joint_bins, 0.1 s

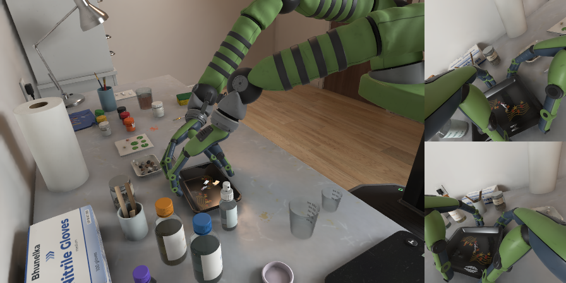R joints 8 65 -11 70 -94 -35 114, 835 -188 21, 6 74 -67, 100 -9 -1, 112, tips 15 -26 142, 24 103 144, 6 99 144. L joints -20 83 12 40 -61 41 49, 839 -120 35, -1 0 -100, -100 9 1, 118, tips 15 27 141, 23 -111 144, 6 -111 144. Torso joints 423. Camera 1056 405 464, -37 -79 -49, -88 46 -8

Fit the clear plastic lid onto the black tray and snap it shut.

128 128 128 128 128 128 128 207 128 129 128 128 128 128 128 128 128 128 128 128 128 128 128 128 255 128 128 128 128 128 128 128 128 128 128
